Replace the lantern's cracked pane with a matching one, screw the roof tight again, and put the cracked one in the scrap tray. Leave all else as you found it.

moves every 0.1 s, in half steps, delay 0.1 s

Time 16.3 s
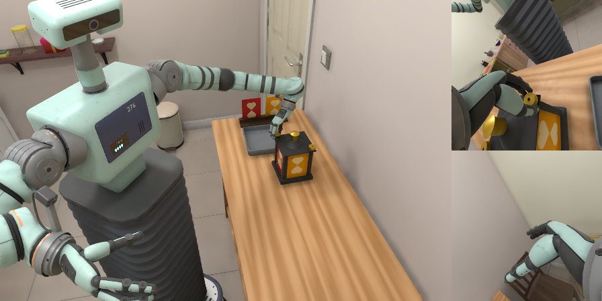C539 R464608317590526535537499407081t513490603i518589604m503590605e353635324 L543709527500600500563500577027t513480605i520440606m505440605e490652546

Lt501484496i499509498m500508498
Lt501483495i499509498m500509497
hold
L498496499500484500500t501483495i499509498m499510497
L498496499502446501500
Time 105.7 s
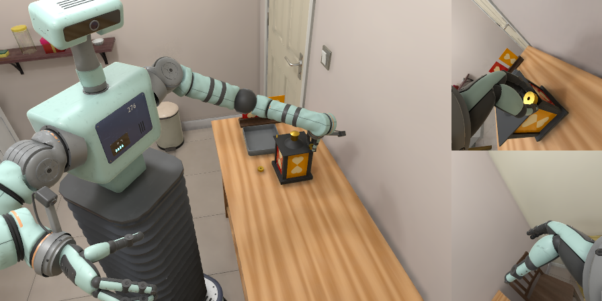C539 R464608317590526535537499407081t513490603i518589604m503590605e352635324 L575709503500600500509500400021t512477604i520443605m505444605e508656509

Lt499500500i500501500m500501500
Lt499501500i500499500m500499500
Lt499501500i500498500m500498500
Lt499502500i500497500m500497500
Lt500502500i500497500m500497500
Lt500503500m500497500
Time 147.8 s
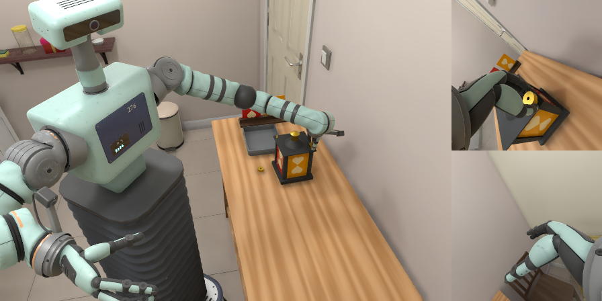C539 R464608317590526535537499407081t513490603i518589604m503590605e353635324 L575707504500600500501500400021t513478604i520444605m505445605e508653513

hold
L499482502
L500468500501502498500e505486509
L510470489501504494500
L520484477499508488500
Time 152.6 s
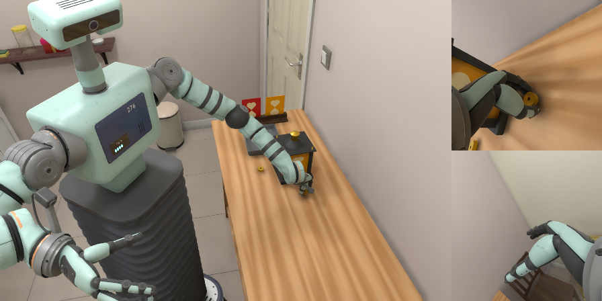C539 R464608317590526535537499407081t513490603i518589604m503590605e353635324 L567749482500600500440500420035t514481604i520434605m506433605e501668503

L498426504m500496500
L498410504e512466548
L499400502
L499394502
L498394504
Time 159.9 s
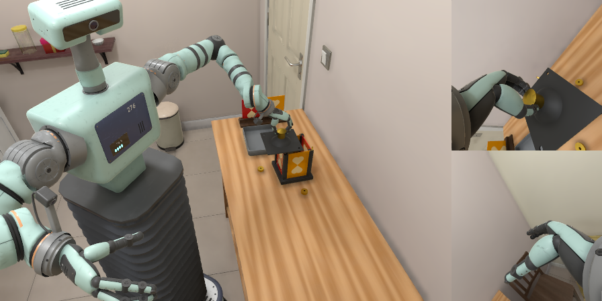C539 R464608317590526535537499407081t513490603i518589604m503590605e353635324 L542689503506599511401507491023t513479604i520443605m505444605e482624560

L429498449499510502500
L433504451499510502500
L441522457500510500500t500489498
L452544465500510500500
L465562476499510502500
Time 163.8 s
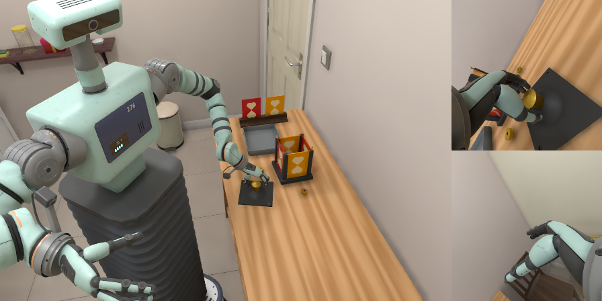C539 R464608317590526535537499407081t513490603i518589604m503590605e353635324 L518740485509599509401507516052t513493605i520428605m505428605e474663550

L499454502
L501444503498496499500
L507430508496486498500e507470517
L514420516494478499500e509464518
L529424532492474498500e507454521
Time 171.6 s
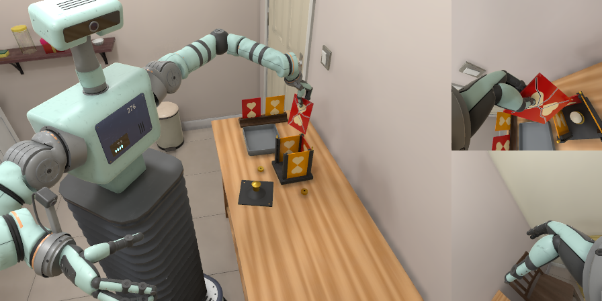C539 R464608317590526535537499407081t513490603i518589604m503590605e353635324 L566671526491599492421489439000t513465604i520456605m506456605e488619556

L467560624483428512500e475610501
L444578613485436508500e460614500
L426592600486440506500e445616495
L414602584485446504500e433610491
L406602567487454503500e424600487
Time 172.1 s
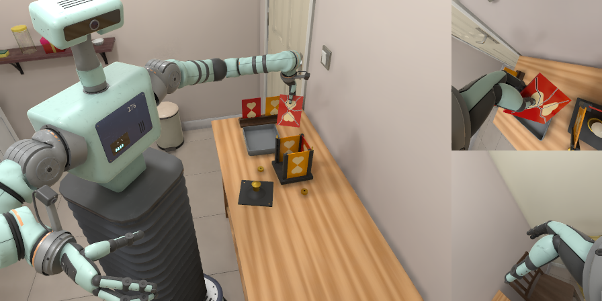C539 R464607318590526535537499407081t513490603i518589604m503590605e353635324 L557689556492594467476466409000t513465604i520456605m506456605e480649555

L408592550490464502500e426584483
L416578534491474500500e431568482
L431562522494480499500e442552482
L446544514497486501500e456536485
L468526506500492500500e474522489
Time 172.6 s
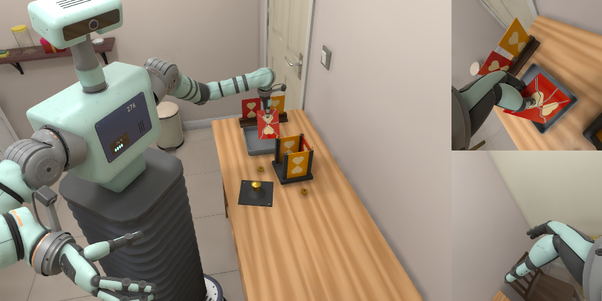C539 R464607318590526535537499407081t513490603i518589604m503590605e353635324 L535713567503589454504454411000t513465604i520456605m506456605e462670550

L486510502500496500500
hold
hold
hold
L499498502
L499508502498500499500
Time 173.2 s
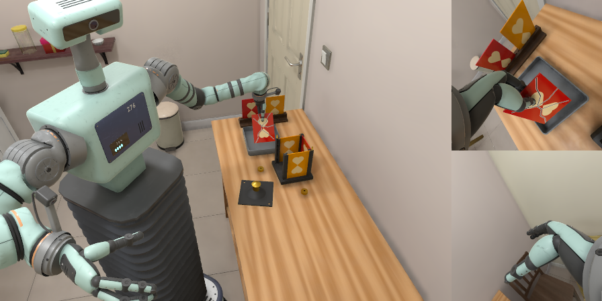C539 R464608318590526535537499407081t513490603i518589604m503590605e353635324 L531717568505589454508454412000t513465604i520456605m506456605e458673549

L500520500494500499500
L500526500492500498500
L502526501492500498500
L500526500492500498500
L499524497494500499500
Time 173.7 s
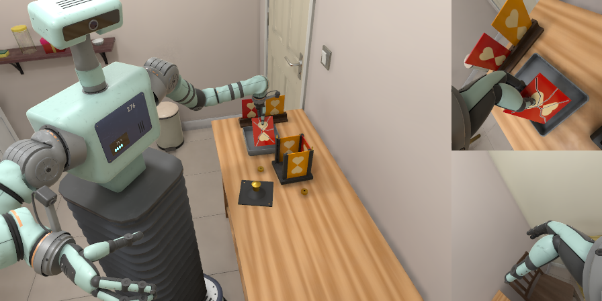C539 R464608318590526535537499407081t513490603i518589604m503590605e353635324 L531723568506586449507449414000t513465604i520456605m506456605e459674548

L499522497496500500500
L500518500496500500500
L500512500t505466478
L500508500498500499500
hold
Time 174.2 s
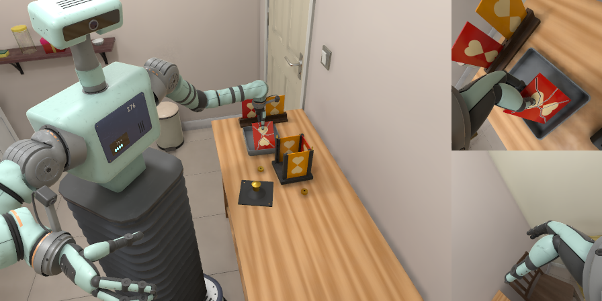C539 R464608318590526535537499407081t513490603i518589604m503590605e353635324 L531729568506583445507445417000t513465604i520456605m506456605e460675546

L498500499
hold
hold
hold
L499498502503500499500t502481491i497510495m499509495
L499500502t501500500i500501500m500501500
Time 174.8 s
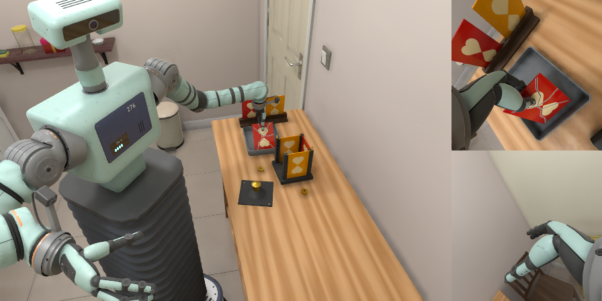C539 R464608318590526535537499407081t513490603i518589604m503590605e353635324 L531730567506583445507444417000t513465604i520456605m506456605e460675546

L498502504504500500500t500501500i500499500m500499500
L500504504506500501500t500501500i500499500m500498500
L499506506506500501500t500501499i500498499m500498499
L499508506506500501500t500502499i500497499m500498499
L497508505506500501500t499509500i501490500m500492500
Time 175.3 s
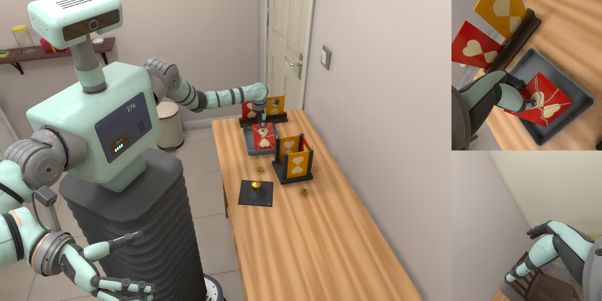C539 R464608318590526535537499407081t513490603i518589604m503590605e353635324 L531732569506586449507448415002t514468604i521454606m506453605e460675546

L496510507506500501500t499514501i500486500m500487501
L498512508507500499500t500517501i500484500m500483501
L499512506509500500500t500518500i499483500m499482500
L499512506508500502500t500518500i499483500m499482500
L499514506508500502500t500518500i499483500m500483500
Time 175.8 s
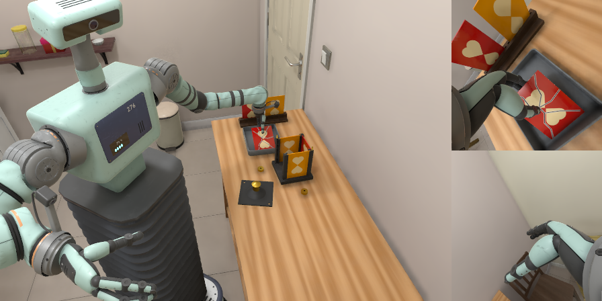C539 R464608318590526535537499407081t513490603i518589604m503590605e353635324 L531736571505589455507454411038t513486605i521435605m506435606e460675546

L500516504509500500500
L499516502507500499500
L499516502507500499500
L498516504509500500500
L497514505508500502500
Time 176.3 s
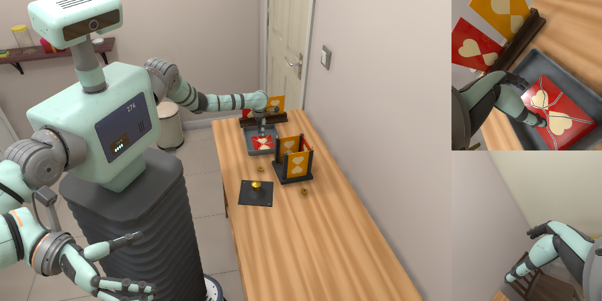C539 R464608317590526535537499407081t513490603i518589604m503590605e353635324 L531741572505592461507461408073t513504605i520418605m506418606e460676545

L499512506506500501500
L498506508507500499500
L496500512506500501500
L497498510
L498496508
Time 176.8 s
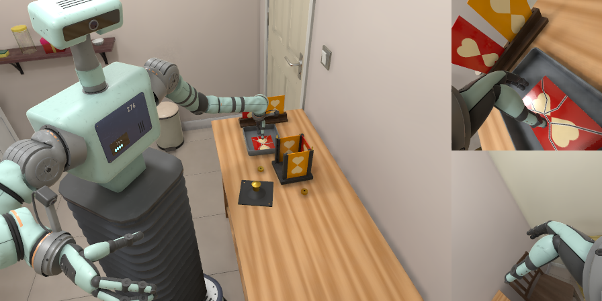C539 R464608317590526535537499407081t513490603i518589604m503590605e353635324 L530744575504594467508467406073t513504605i520418605m506418606e461676544

L498494508
L499492506
L499486506
L499474506
L499460502
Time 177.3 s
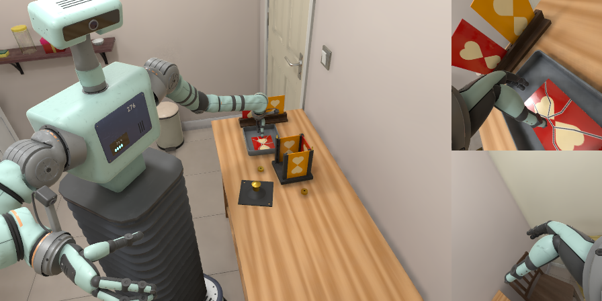C539 R464608318590526535537499407081t513490603i518589604m503590605e353635324 L530743577504595468508467406073t513504605i520418605m506418606e461675545

L499452497
L499458497
L499470497
L501480498
L501488498
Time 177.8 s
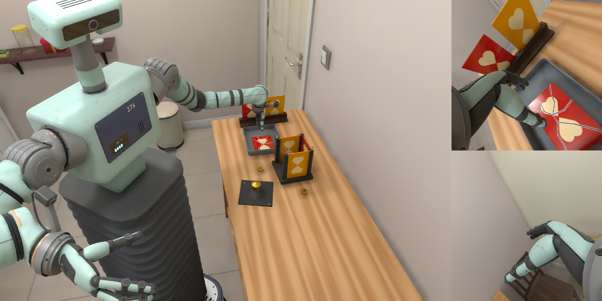C539 R464608317590526535537499407081t513490603i518589604m503590605e353635324 L530733577504595468508467406073t513504605i520418605m506418606e459675547

hold
hold
hold
hold
L498482499504500496500t500497500i500503500m500502500
L496464503512500493500t500492500i500508500m500508500
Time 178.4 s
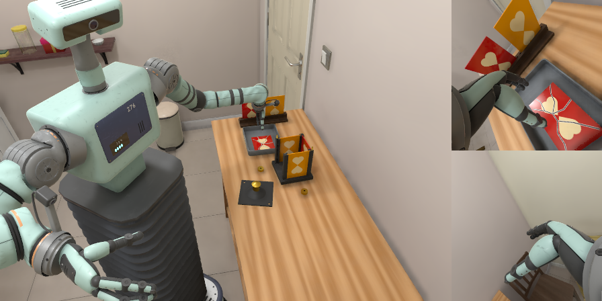C539 R464608318590526535537499407081t513490603i518589604m503590605e353635324 L530732577504595468508467406073t513504605i520418605m506418606e459675547

L495444511521498488500t500489500i500512500m500511500
L491430522531498482500t500489500i500511500m500512500
L484434541537498483500t500489500i500511500m500512500
L481446560538496487500t500490500i500510500m500511500
L481458575533496496500t500491500i500505500m500506500
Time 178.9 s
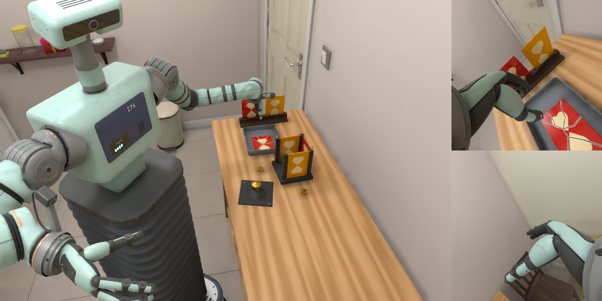C539 R464608317590526535537499407081t513490603i518589604m503590605e353635324 L528717583516598491506489401045t513490605i520432605m506432606e449674550

L480466581526494506500t500497500i500504500m500504500e494468530
L482468585515494514500t500497500
L482470585505496518500t500493498i500505499m500505498
L485480575498498517500t500498500i500501500m500500499
L488494561496498516500m500499500
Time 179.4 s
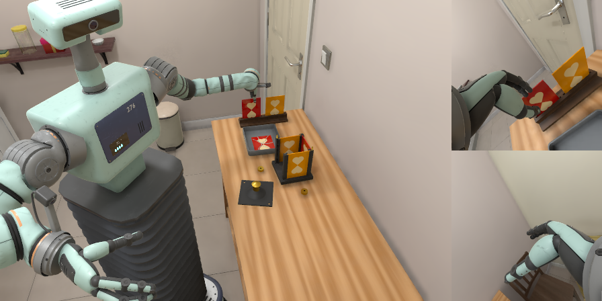C539 R464607318590526535537499407081t513490603i518589604m503590605e353635324 L523708606509599510510509401028t513481604i520440605m506441605e449665558

L490508538496500512500
L496514516499500506500
L500510504501500503500
L499504502
L498500499500500500500
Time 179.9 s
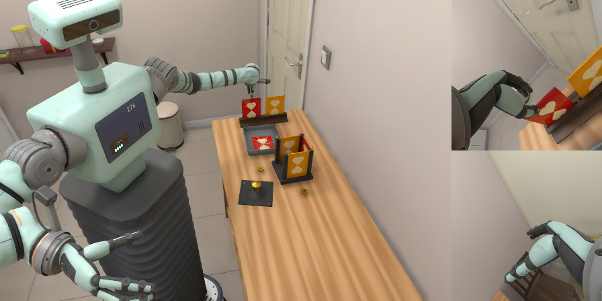C539 R464607318590526535537499407081t513490603i518589604m503590605e353635324 L521710615500600508510508401029t513481605i520440605m506440605e454661560

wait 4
L501498498
hold
L501498498
hold
hold
L501506498t500497500i500503500m500503500
L501516498497500501500t500495499m500502500
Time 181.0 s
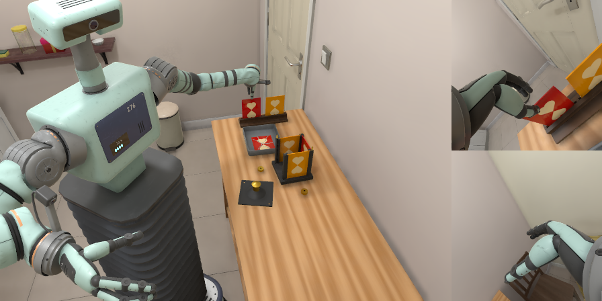C539 R464607318590526535537499407081t513490603i518589604m503590605e353635324 L521711615500600508510508401029t513481605i520440605m506440605e454661560

L501522498t501485496i499507498m499506498
L501526498t500499500i500501500m500501500
L498528499
L498526499
L498520499i500499500
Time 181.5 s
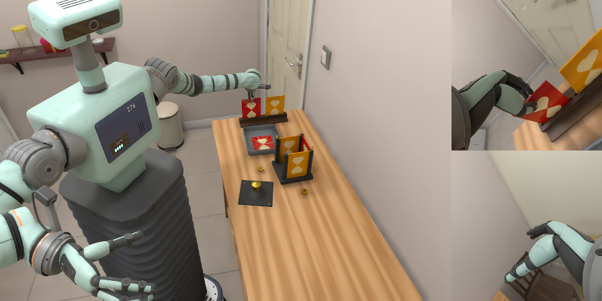C539 R464607318590526535537499407081t513490603i518589604m503590605e353635324 L521718615499600506510506401019t513475604i520444605m505443605e456663558

L500512500
L500506500t500501500
L501502498
hold
L498498499
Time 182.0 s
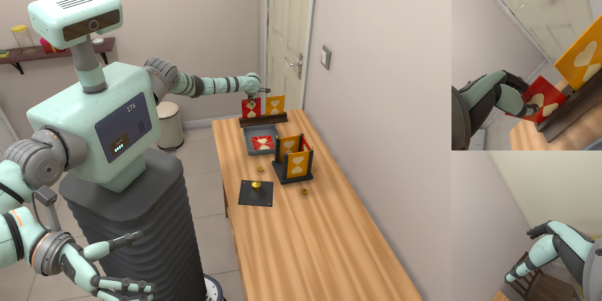C539 R464607318590526535537499407081t513490603i518589604m503590605e353635324 L521722615499600506510506401023t513478605i520443605m506443605e457664557

hold
hold
Lt500497500i500502500m500503500
Lt500495500i500505500m500505500
Lt500495500
Lt500495500i500505500m500505500
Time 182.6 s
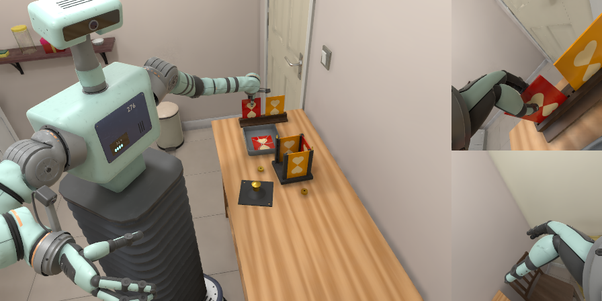C539 R464607318590526535537499407081t513490603i518589604m503590605e353635324 L521722615499600506510506401018t513476605i520445605m506445605e457664557

Lt500496500i500505500m500505500
Lt500496500i500505500m500505500
Lt500495500i500505500m500505500
Lt500495500i500505500m500505500
Lt500495500i500505500m500505500
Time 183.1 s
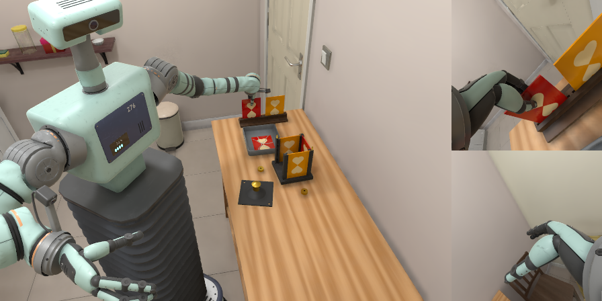C539 R464607318590526535537499407081t513490603i518589604m503590605e353635324 L521722615499600506510506401004t513470605i520453605m506453605e457664557

Lt500498500i500503500m500501500
Lt501485493i498507496m499506496
Lt504471484i496514493m498513492
L500496500t506463475i495518489m498517488
L500488500t506465477i496519490
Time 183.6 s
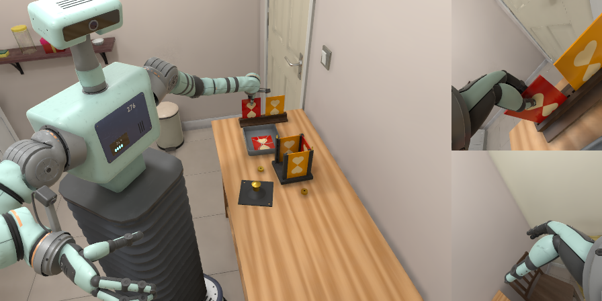C539 R464607318590526535537499407081t513490603i518589604m503590605e353635324 L521722615499600506510506401000t513466604i519456605m506456605e457664557

L501478498i496520489m497518488
L499466497m498518489e493488510
L498456499e489486513
L498456499e492488512
L501466498
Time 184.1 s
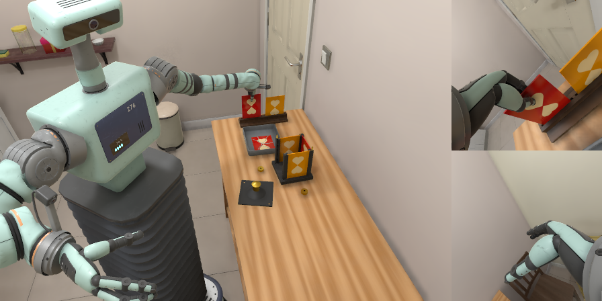C539 R464607318590526535537499407081t513490603i518589604m503590605e353635324 L521716615499600507510507401000t513465604i520456605m505456605e455662559

L500476500
L500488500
hold
hold
hold
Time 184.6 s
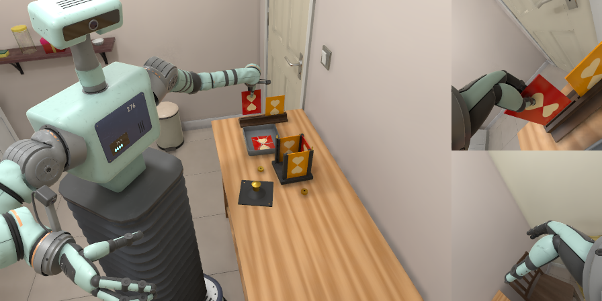C539 R464607318590526535537499407081t513490603i518589604m503590605e353635324 L521711615499600506510506401000t513465604i520456605m505456605e455661560

L501480489500504500500
L504464478500508500500
L509456455500516500500
L514450431502524501500
L518450415502530501500
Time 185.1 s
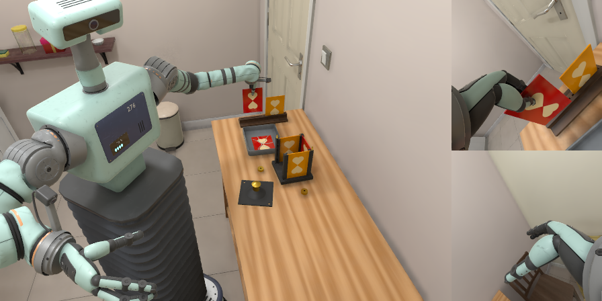C539 R464607318590526535536499407081t513490603i518589604m503590605e353635324 L523704608500600507500507400000t513465604i520456605m505456605e451661560

L521456408500536500500e477502502
L522458406500538500500e480498504
L522462406500540500500e487498503
L523464404500542500500t505466478m498518488e492496503
L521462403502544501500e497492505
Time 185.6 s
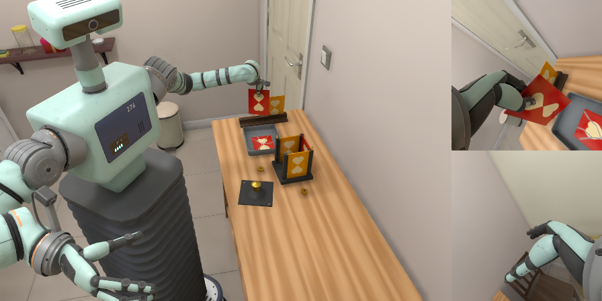C539 R464608318590526535536499407081t513490603i518589604m503590605e353635324 L529692583503600508466509406000t513465604i520456605m505456605e445662561

L521462403502546501500
L523464404500546500500
L523462404498546499500
L523462404498546499500
L523462404500546500500
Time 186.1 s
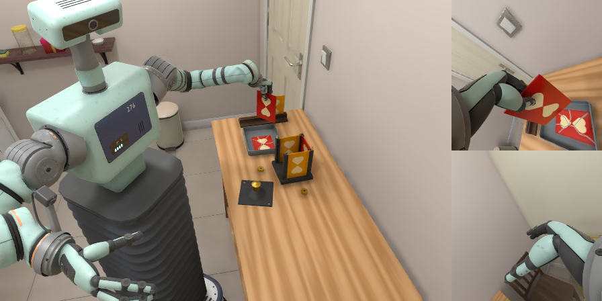C539 R464608317590526535536499407081t513490603i518589604m503590605e353635324 L535682556507599508430511429000t513465604i520456605m506456605e447660562

L523462404501546498500
L523464404501544498500
L523466404500540500500
L524472402498538499500
L525484405498536499500
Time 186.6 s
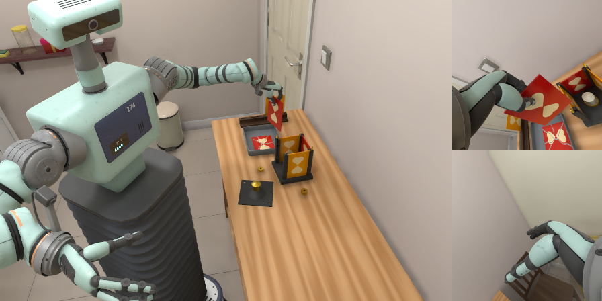C539 R464608317590526535536499407081t513490603i518589604m503590605e353635324 L541673530511599506408512463000t513465604i520456605m506456605e457656562

L520504419498530499500
L516524436498524499500
L508530462498516499500
L504526484498510499500
L500516496
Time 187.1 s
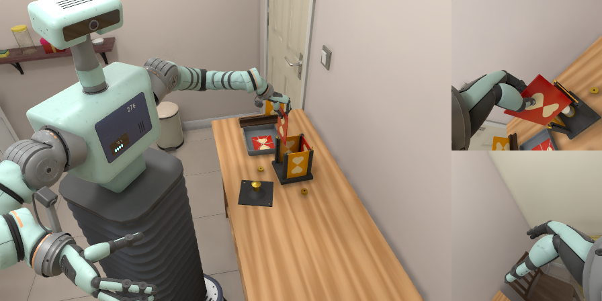C539 R464608317590526535536499407081t513490603i518589604m503590605e353635324 L545677513512599503402513483000t513465604i520456605m506456605e466657558

L498508499500502500500
L500502500500502500500
L500498500
hold
hold
hold
